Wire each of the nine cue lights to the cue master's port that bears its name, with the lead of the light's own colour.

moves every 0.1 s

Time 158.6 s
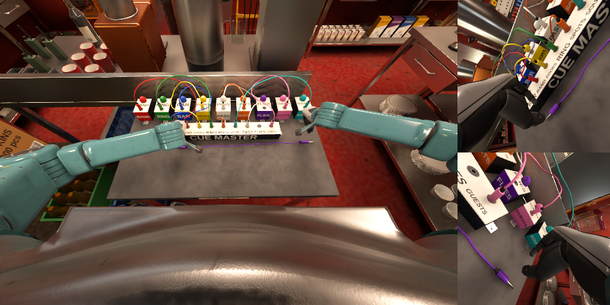C561 R587633355534594501496500600013t515527624i516567625m506543574e618558281 L449632337467594500500500400011t515472624i515435625m506457574e398577284 E500562

L500503500500500501500i500499500
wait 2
L500500500
hold
R500502499500500498500 L500501500500501501500
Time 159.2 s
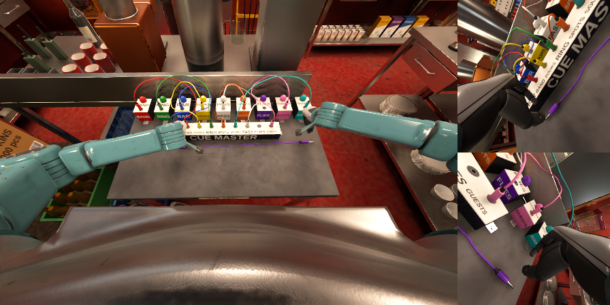C561 R587633355534594501496500600013t515527624i516567625m506543574e618558281 L449633337466594500500500400012t515473624i515434625m506457574e398578284 E500562

R499507494500499493500 L501507501500502507500
R498513490501498487500 L502512502500502513500
R497515488501498485500 L503515502500502515500
R497516487501498484500 L503516502500503516500
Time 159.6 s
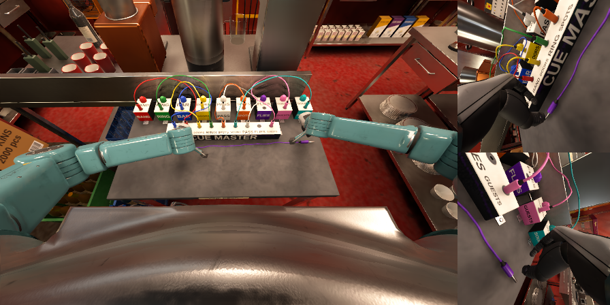C561 R586637351548588503494500600013t515527624i516567625m506543574e615562283 L449637338452588501497500400012t515473624i515434625m506457574e405580286 E500562

R497516488501498485500e485512508 L503517502501503515500e523506509
R498518490501499486500 L502517501501502514500
R498518494501499486500 L502517501501502513500
R498519496501499488500 L502518500501501512500
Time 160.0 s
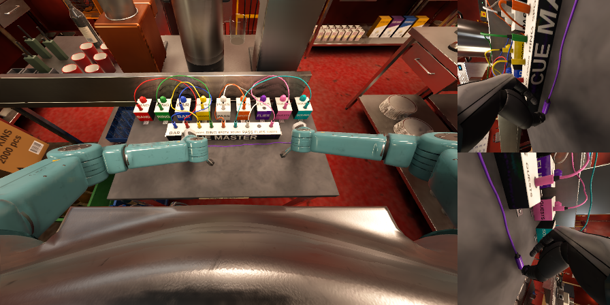C561 R586644347566575505492500600013t515527624i516567625m506543574e609569286 L450644339434575504494500400012t515473624i515434625m506457574e414584289 E500562

R499514498501500493500 L501515499501501507500
R500510499 L500510498
R500507500 L500507498500500500500
R499506500 L500506498
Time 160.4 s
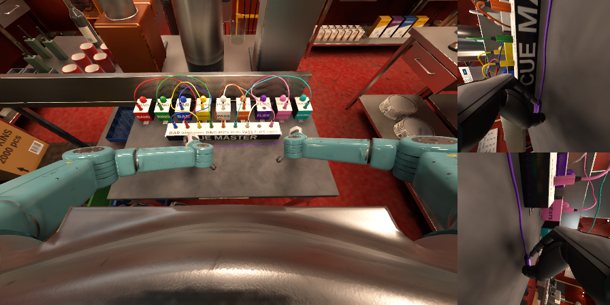C561 R586649347571570506492500600013t515527624i516567625m506543574e605572287 L450649338429571505493500400012t515473624i515434625m506457574e418586289 E500562

hold
Rt501502500
Rt501506499i500496499m500500499
Rt502511498i501492498m500500497
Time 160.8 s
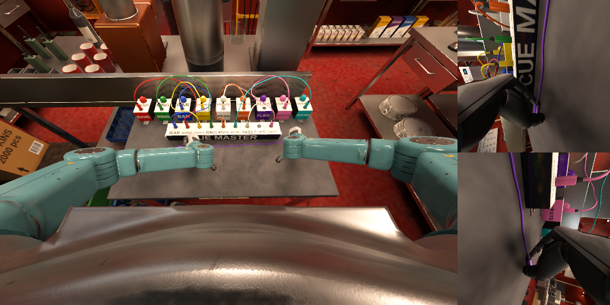C561 R586650347571570506492500600012t514528624i515566625m506543574e604573287 L450649338429571505493501400012t514472624i515434625m506457574e419587289 E500562

Rt502512497i502490498 L500502500t501498500i500502500
Ri501492498m500500497 L500501503t501496500i500504500
R500500500t501506498i501493498m500500497 L500501505
Rm500500497 L500501504t501496500i501504500
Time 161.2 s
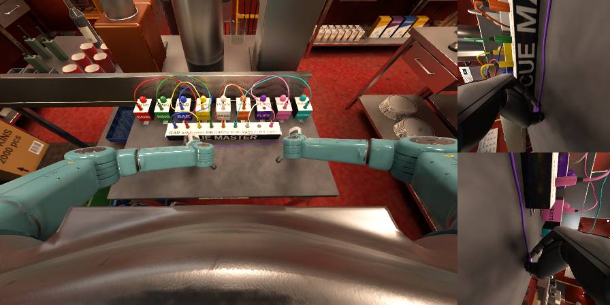C561 R586650347571571506492500600001t515536623i516561624m506544570e604573287 L450649340429571505493501400006t514469624i515438625m506457574e419586289 E500562

Rm500500497 Lt501496500i501504500
Rt500502500i500497500m500500497
Rt500499501i500500501m500500497 L500501500t500496500i500504500
Lt500501500i500502500
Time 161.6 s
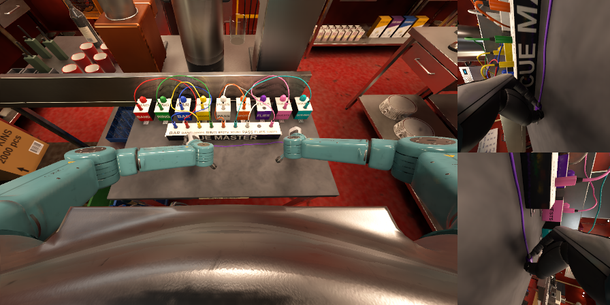C561 R586649347571571506492500600003t515534623i516561624m506544566e605573287 L450649340429571505493501400003t515467624i516440626m506457574e419586289 E500562

Rt500502500i500498500m500501499 Lt501497499i501504499m500500499
Rt500504499i500497499 Lt501492497i501508497m500500497
Rt500505499i500496499m500501499 Lt502488497i502511496
R501500500t500503499i500498499 Lt501490497m500500497
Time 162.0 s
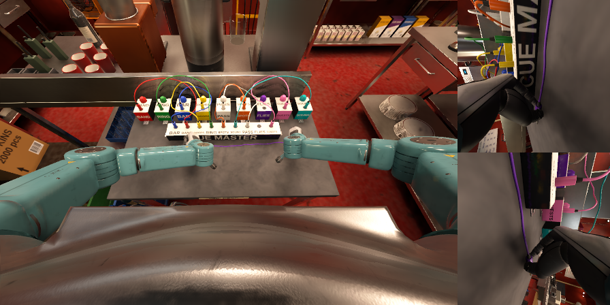C561 R586649347571571506492500600003t515535624i516560624m506545565e605573287 L450649340429571505493501400001t515465624i516441625m506456572e419586289 E500562

Lt501490497m500500497
Rm500500501 Lm500500497
R500499501i500497500 Lm500500497
Lm500500497
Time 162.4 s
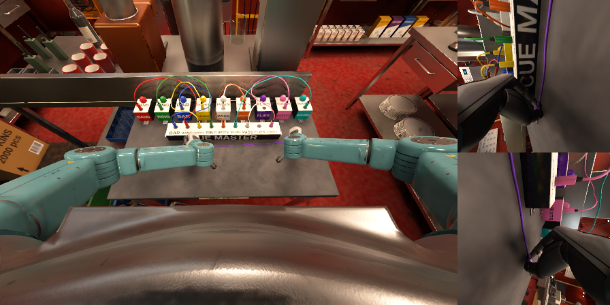C561 R586649347571571506492500600003t515535623i516561625m506545565e605573287 L450649340429571505493501400001t515465624i516441625m506456568e419586289 E500562

hold
Lm500500497
Rt500503500
Lm500500497
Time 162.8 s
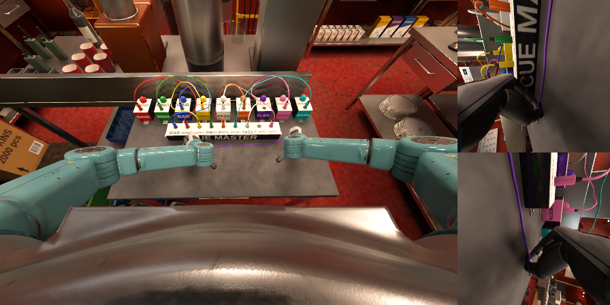C561 R586649347571571506492500600003t515535624i516560625m506545565e605572287 L450649340429571505493501400001t515465624i516441625m506456565e419586289 E500562

R500498500i501496499 L500499499
R499489499500500502500t501504499i501495499 L500490498499500498500
R498478498500500504500t500504499 L501478499499500496500t501492498i501509497m500499499
R500467496499502508500e519479497 L503466499500498492500t501496499i501505498e485487506
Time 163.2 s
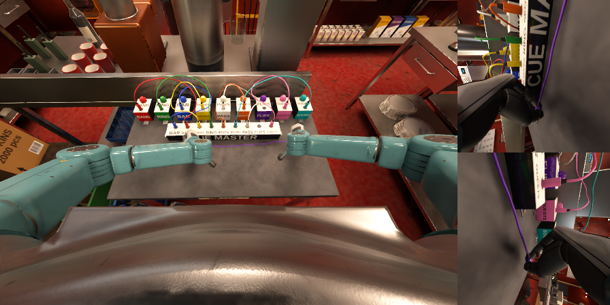C561 R585643346567574506492500600002t515535624i516560625m506545566e608570286 L450643339433574504493500400001t515465624i516442625m506456563e416585289 E500562

R502459495499505511500t500505499 L504459499500495489500m500499500
R504455497499507513500i500495498 L505454502500492487500t501494498i501506498m500500501
R506454498500509514500t501507498i501494498 L506454505499490486500t501493498i501507498
R507455500500510515500t501508498i501492498m500500499 L507455507500489485500t501492498i501508498m500500499
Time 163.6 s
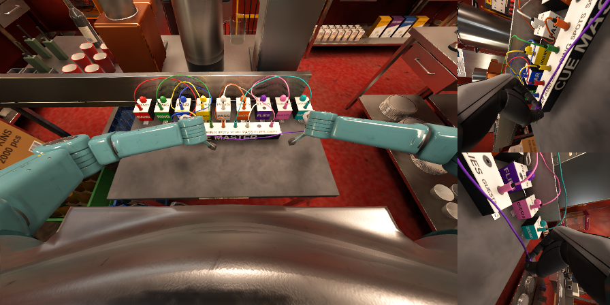C561 R587624345551586499503499600002t515535624i516560625m506545566e618559282 L453624340449586497506500400002t515466624i516441625m507455564e411579292 E500562

R506458502500510515500t501509497i501492497m500500498 L509458508501489485500t501491497i501509497m500500499e499489508
R504461504501510515500t501507498i501493498 L511461510502490485500t501492498e502489509
R503464507502509516500t501504499i501496499 L514464512503491484500t500496499i500504499e505492509
R501468511503508516500m500500501 L516468514503492484500m500500501
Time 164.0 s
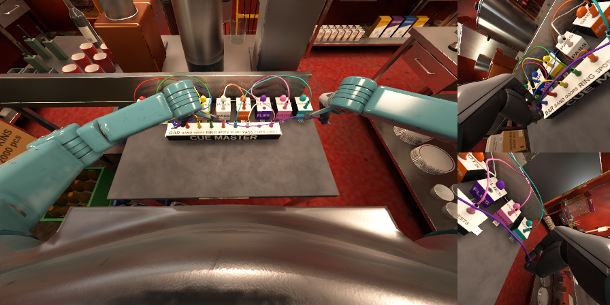C561 R588607347529596495517500599002t515535624i516560625m507545564e624551277 L460608344472596494520500402002t515466624i516441625m507455563e411575295 E500562

R500472514503508516500t500504499 L518471516503492484500m500500502
R499475517503508517500e504487498 L520475518504492484500t501496499
R497479519504507517500 L522479519505493484500m500500502
R495482520505506516500 L526482519506495484500t501495499
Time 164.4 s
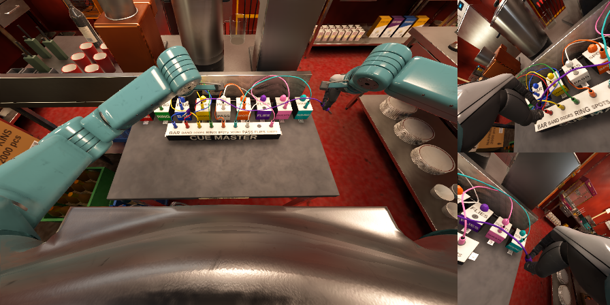C561 R586597355504600498528500596002t514535624i516560625m507545565e625546276 L470597352496600498531500405002t515466624i516441625m507455565e416574298 E500562

R492486520505506516500 L529486517506495484500
R488489520506505517500 L531489514506496484500t501494498i501506498
R485492520506504516500t501506498i500494498m500500501 L534492513506497483500t500493498i501508498m500500499
R481496520506504516500t501505499 L538496511507497483500t501492498i502509497m500500498e517506500
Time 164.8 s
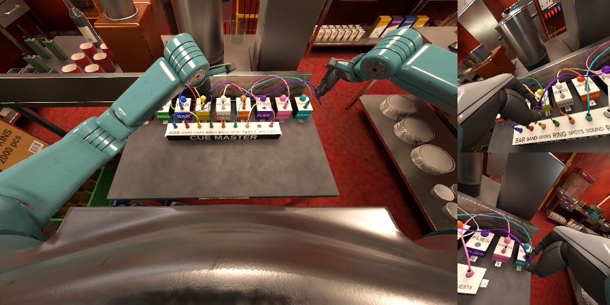C561 R580593362483598506534500594002t514535624i516560625m507545565e625547278 L483593358517598506536500407002t515466624i516441625m507455565e424575300 E500562

R478499521507504516500 L541499509507498484500t501491498i502510497
R476503521507503516500t501506498i501494498 L544503507507499484500t502490497i502511496
R474506521507502516500t501506498 L546506505507500484500i501510496
R472509520507502516500t501507498i501494498m500500499 L547509504506501484500t501488496i501511496m500500499
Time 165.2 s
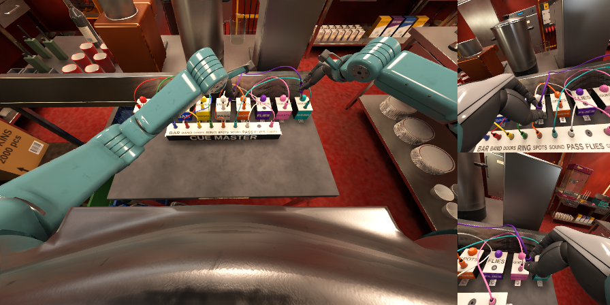C561 R567594373458589518539500592002t515535624i516560625m507545566e621551281 L505594362542589517537500407001t515466624i516442625m507455564e433580298 E500562

R471512519507502515500t501505499 L545513503506501485500
R473518517506501513500t501507498i501493498 L540520500506501487500
R477522515505501511500t501508498i501492498m500500499 L534527498505501488500e513516486
R481527511504501510500t501510497 L527534497504501490500e509516484
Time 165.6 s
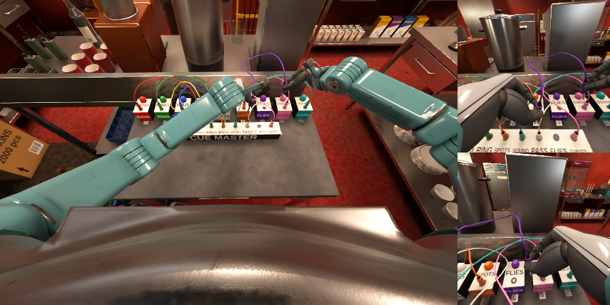C561 R556602381443578525540500591002t515535624i516559625m507545564e615560285 L522603363559578522536500407001t515465624i516442625m507455563e442586293 E500562

R484531508504501508500t500508498m500500499 L521538495504500492500e507517482
R488532505503501506500t500505499i501495499 L515539494503500493500e505516482
R490530503503500504500t500504499m500500501 L510537494502500495500t501491497i501509497e504513484
R494523502502500503500 L506529496501500497500t501494499i501506499
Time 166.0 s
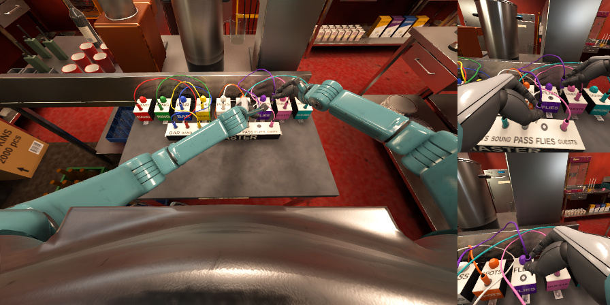C561 R551614383437572528541500591002t515535624i516560626m507545564e609569285 L528618361565572525536500407001t515465624i516442625m507455563e445593286 E500562

R496517502m500500502 L503520497501500498500t501495499i501505499m500500501
R499509501 L501511499m500500502
hold
Lm500500502
hold
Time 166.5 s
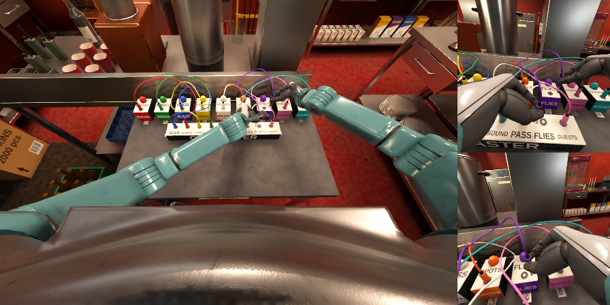C561 R550618383436571529541500591002t515535624i516560626m507545566e607571285 L529623360566570525536500407002t515466624i516441626m507455565e446595284 E500562

R499501500500500501500 L501500501
R494503502502500503500 L506502503502500500500
R490506505503500504500 L512503505504500500500
R490507505503500504500 L512505504504500500500e511497502
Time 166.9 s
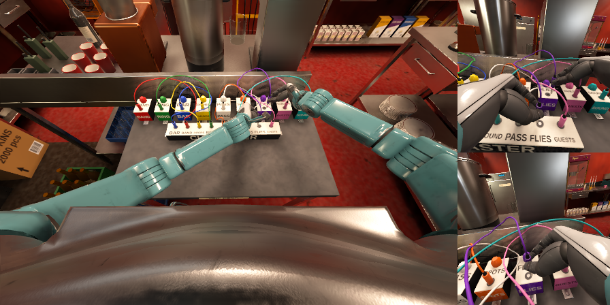C561 R547620385433567531541499591002t515535624i516560626m507545566e605574285 L533624361566570528536503407002t515466624i516441626m507455565e448594284 E500562

R493506503502500503500 L508505503e506496504
R497507501 L504506502501500500500e502497504
R499507500 L502507501e500497504
R500506500 L500506500e498497504
